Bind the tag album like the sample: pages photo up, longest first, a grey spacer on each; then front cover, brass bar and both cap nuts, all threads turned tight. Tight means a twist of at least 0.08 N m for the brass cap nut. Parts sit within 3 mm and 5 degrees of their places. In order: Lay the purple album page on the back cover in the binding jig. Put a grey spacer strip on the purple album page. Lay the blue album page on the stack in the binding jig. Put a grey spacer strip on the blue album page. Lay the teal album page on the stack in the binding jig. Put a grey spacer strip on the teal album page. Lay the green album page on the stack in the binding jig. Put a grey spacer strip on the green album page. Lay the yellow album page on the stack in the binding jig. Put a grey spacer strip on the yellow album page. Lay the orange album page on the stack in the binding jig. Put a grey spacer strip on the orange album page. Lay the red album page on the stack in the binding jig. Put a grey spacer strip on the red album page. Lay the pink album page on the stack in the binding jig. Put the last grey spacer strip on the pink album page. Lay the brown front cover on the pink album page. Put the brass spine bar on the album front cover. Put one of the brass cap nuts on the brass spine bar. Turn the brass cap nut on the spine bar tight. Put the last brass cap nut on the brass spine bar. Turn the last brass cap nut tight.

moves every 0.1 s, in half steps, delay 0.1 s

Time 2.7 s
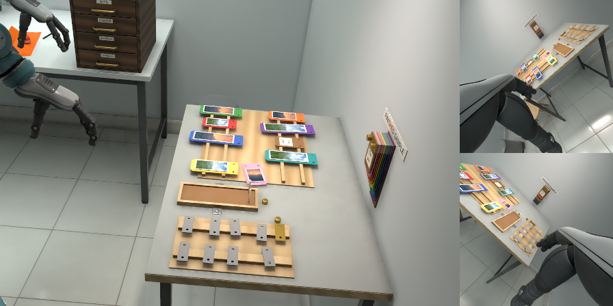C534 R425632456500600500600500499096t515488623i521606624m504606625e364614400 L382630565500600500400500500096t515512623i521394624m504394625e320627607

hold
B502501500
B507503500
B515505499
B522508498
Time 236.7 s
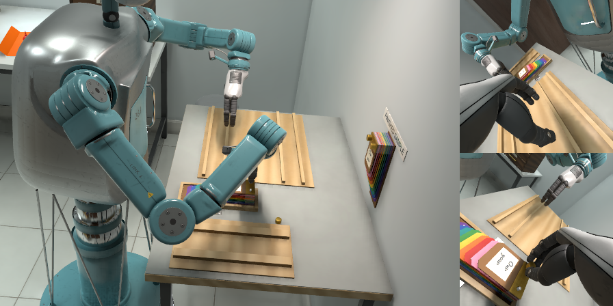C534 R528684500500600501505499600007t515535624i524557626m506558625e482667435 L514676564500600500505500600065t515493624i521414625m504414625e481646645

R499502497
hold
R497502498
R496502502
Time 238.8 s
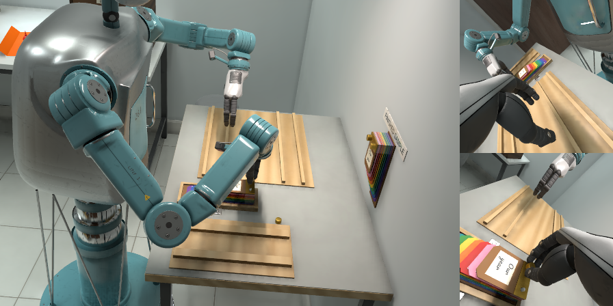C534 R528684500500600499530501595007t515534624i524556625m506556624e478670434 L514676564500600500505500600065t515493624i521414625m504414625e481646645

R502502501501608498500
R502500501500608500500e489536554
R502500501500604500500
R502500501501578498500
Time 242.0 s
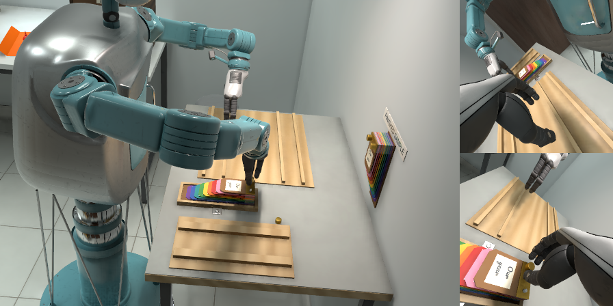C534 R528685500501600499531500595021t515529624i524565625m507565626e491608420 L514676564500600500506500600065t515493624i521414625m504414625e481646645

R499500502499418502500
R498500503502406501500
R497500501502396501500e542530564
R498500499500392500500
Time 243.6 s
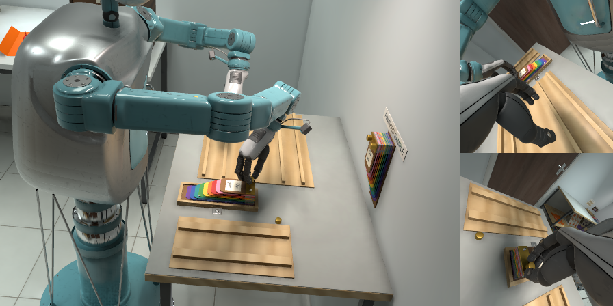C534 R528685500500600500425500433011t515532625i524559625m507558625e508620463 L514676564500600500505500600065t515493624i521414625m504414625e480646645

Rt500504499i499500500m500499499
R502500501501520498500t500511498i499498499m500497498
R500500500501562498500t501513497i499497498m500495498
R500502500500592500500t501510497i499495498e498512468
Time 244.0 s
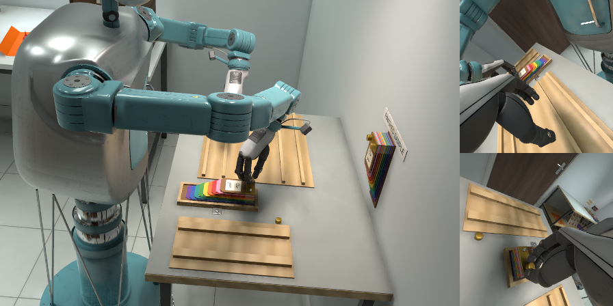C534 R528684500500600500422500437010t515533624i524558625m507557625e508620463 L514676564500600500505500600065t515493624i521414625m504414625e480646645

R500502500500602500500t502511497i499493498m499493498
R500500500500604500500e491506437
R500500500500606500500t502512496m499494497
R500500500500604500500t502514495i498492497m500494497
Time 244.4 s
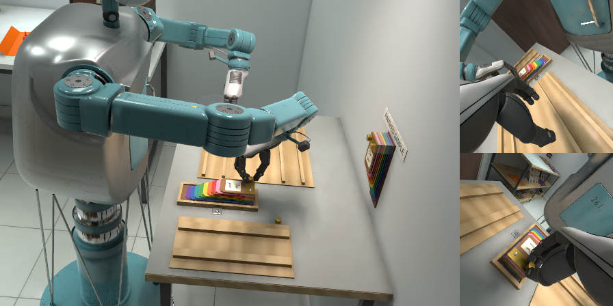C534 R528685500501600500400501504007t515534624i524557625m506555625e507622453 L514676564500600500505500600065t515493624i521414625m504414625e481646645

R500500500502604501500t502515495e471498411
R499500502502604501500
R500500500500604500500
R500500500501604498500e456480421
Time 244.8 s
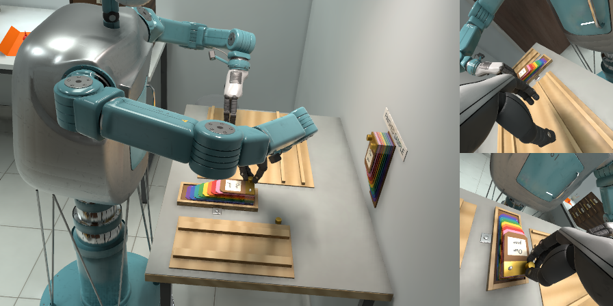C534 R528685500500600499432501573006t515534624i524557625m506554625e501622435 L514676564500600500506500600065t515493624i521414625m504414625e481646645

R500500500501604498500
R500500500503596499500e466450455
R500500500503576499500
R500500500500560500500
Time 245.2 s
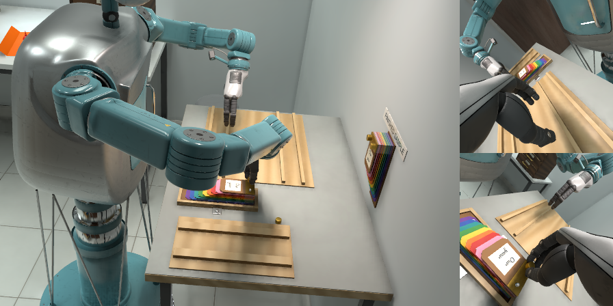C534 R528685500500600499501501600006t515534624i524557625m506554625e492615421 L514676564500600500505500600065t515493624i521414625m504414625e481646645

R499500502500556500500
R499500502502554501500e495466501
R499500502502554501500e493508489
R499502502502556501500e494546483
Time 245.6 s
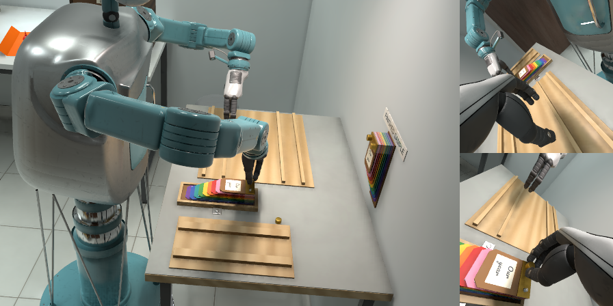C534 R528685500501600499542500591006t514534624i524557625m506554625e490605420 L514676564500600500506500600065t515493624i521414625m504414625e481646645

R499502502500558500500e496562484
R500502500499572502500t504515495
R502500501500590500500
R502500501500600500500
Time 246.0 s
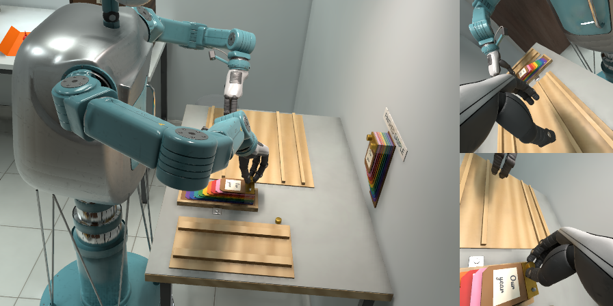C534 R528685500500600499577501563006t514534624i524557625m506554625e490615418 L514676563500600500506500600065t515493624i521414625m504414625e481646645

R503500499500604500500
R503502499500606500500e551520583
R503502499498608499500e550512592
R501500498498608499500e543512597
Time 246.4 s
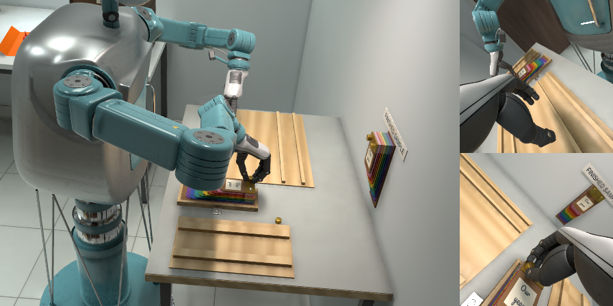C534 R528685500499600501600501494006t515534624i524557625m506554625e498621430 L514676564500600500505500600065t515493624i521414625m504414625e481646645

R501500498497606501500e536488593
R501500498497606501500e530458596
R503500499497604501500t503514496i498493497m500496498e520464588
R503500499498544499500t501506498i499497499m500498499e507472543
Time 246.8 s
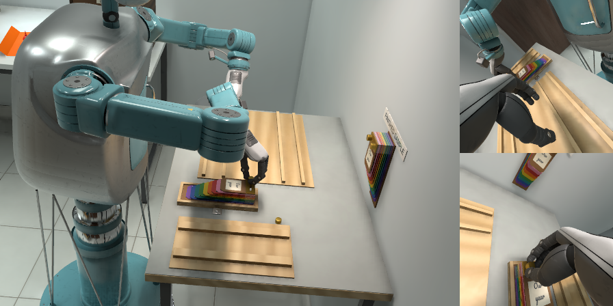C534 R528685500500600501567500426006t515534624i524557625m506554624e506618449 L514676564500600500506500600065t515493624i521414625m504414625e481646645

R503500499498460499500t500499500i500501500m500500499
R503500499499408502500i500501500m500501500
R502500501499394502500t500499500i500502500m500502500e479468430
R502500501499392502500t500499500i500502500m500503500
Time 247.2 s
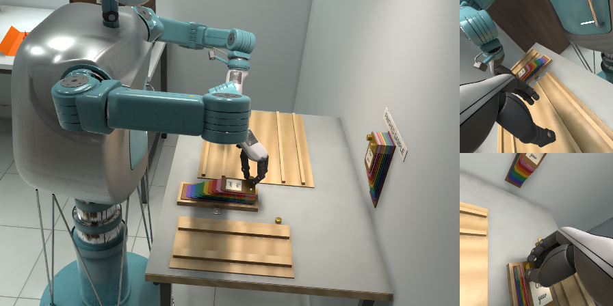C534 R528685500501600500575500434010t515532624i524558625m506555624e506612449 L514676564500600500506500600065t515493624i521414625m504414625e481646645

R499500502499392502500t500497500i500504500m500503500e463476416
R500500500500392500500t500496499i500505500m500508500
R500500500502394501500m500508500e452482419
R500500500501394503500t501500500i500503500m500505500
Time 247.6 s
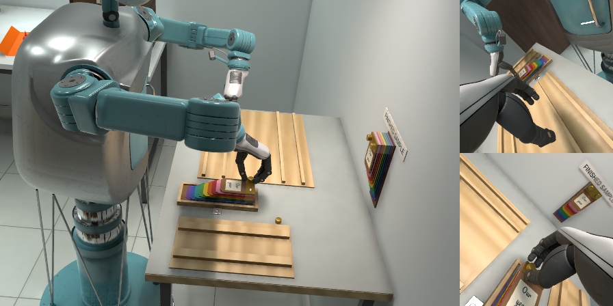C534 R528685500500600499600500508017t515529624i524562625m506560625e498607432 L514676564500600500505500600065t515493624i521414625m504414625e480646645

R500500500501394503500e469454470
R502498501502418501500m500500501
R504496500503454499500t500501500
R502500501503474499500
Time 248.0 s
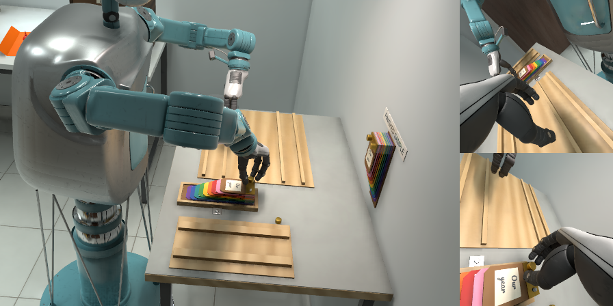C534 R528685500500600499569501573021t515528624i524565625m506565625e492598424 L514676564500600500505500600065t515493624i521414625m504414625e481646645

R500500500500480500500
R500500500500480500500
R499500502499480502500
R500500500499482502500e505458542
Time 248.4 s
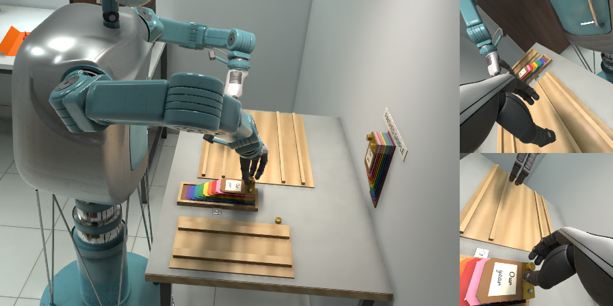C534 R528685500500600500555500584021t515529624i524565625m506565626e492593428 L514676564500600500506500600065t515493624i521414625m504414625e481646645

R505498499498482499500e503480523
R503500499501480498500e502508497
R499500502502480501500e500532472
R496502502500474500500
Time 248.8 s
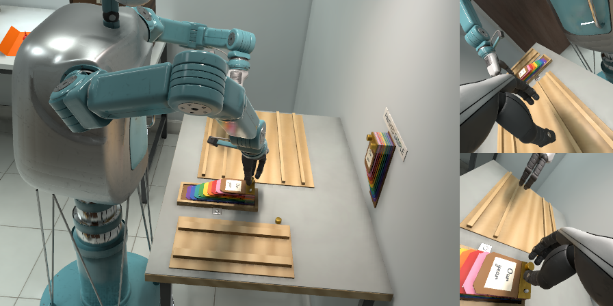C534 R528685500501600499542500591021t515529624i524565625m506565626e493588433 L514676564500600500506500600065t515493624i521414625m504414625e481646645

R500502500498454499500
R501500498500434500500
R500500496502420501500e514588492
R498500499500406500500
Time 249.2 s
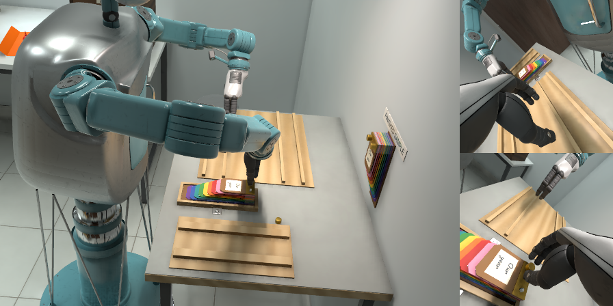C534 R528685501500600499511501599021t515529624i524565625m506565626e493606423 L514676564500600500505500600065t515493624i521414625m504414625e480646645

R498498503500394500500e542544559
R499500502500390500500
R498500499500392500500e543522585
R498502499498392499500
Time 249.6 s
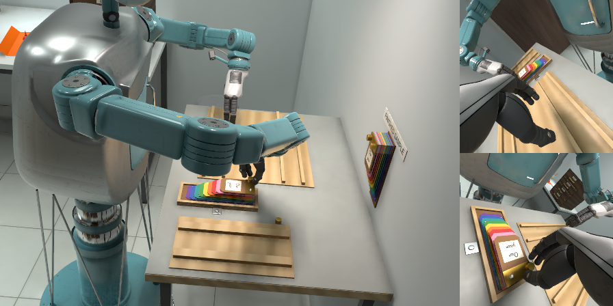C534 R528685501500600500441500581021t515529624i524565625m506565626e500617433 L514676564500600500505500600065t515493624i521414625m504414625e481646645

R500500500498392499500e531502594
R498502499497392498500
R501500498497390498500e517486586
R501502498497390498500
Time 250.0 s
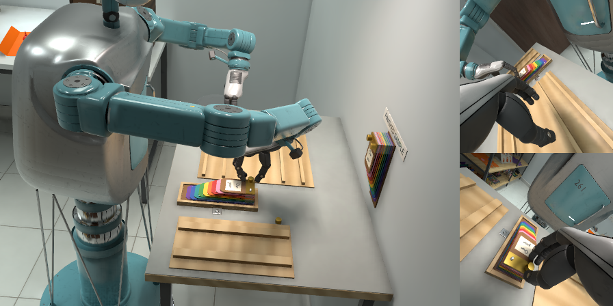C534 R528685501500600501401500515021t515529624i524565625m506565626e507619451 L514676564500600500506500600065t515493624i521414625m504414625e481646645

R502500497497392498500t500504500i500497500m500495499e505478559
R502500497498392499500i500496500
R501498498498408499500t500504500m500495500
R500500500498450499500t500501500i500496500m500496500
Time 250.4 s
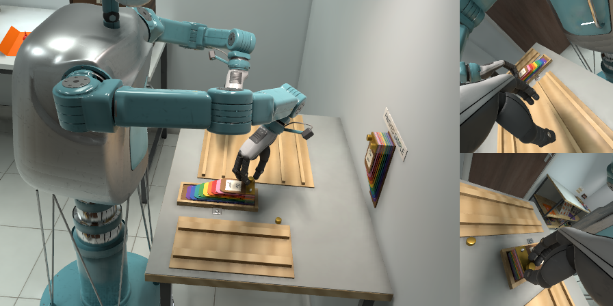C534 R528685500500600500421500438016t515531624i524563625m506561625e508616464 L514676564500600500506500600065t515493624i521414625m504414625e481646645

Rt500499500i500496500m500496500
Ri500496500m500495500
R500500500500500500500i500496500m500495500
Ri500495500m500501500
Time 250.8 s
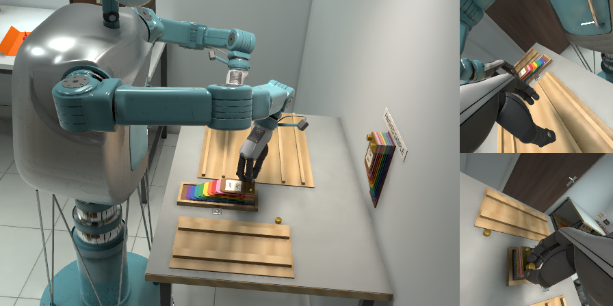C534 R528685500500600499437500422011t515531624i524558625m506557626e508615465 L514676564500600500506500600065t515493624i521414625m504414625e481646645

Rt500502500i499499500m500499499
R502500501501518498500t500508498i499498499m500496498e500498500
R502500501501558498500t501510497i498497498m500495498
R500500500500592500500t501510497i499495498m499494498e500514477
